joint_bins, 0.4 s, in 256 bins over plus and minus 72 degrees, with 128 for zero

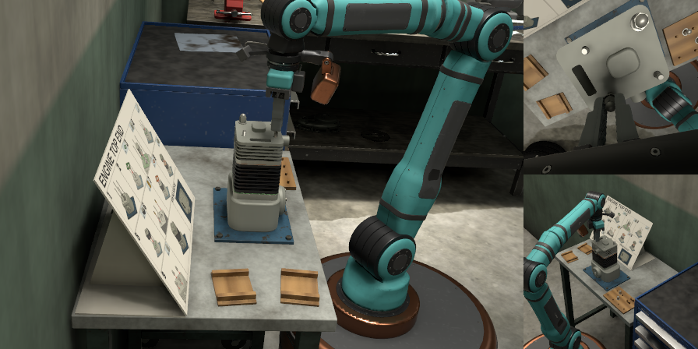R joints -21 -21 110 0 92 -141, 410 136 245, 0 0 -100, -30 -95 0, 12. Camera 665 1305 728, -17 -88 -45, -98 15 9

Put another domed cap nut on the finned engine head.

128 128 129 128 127 128 1
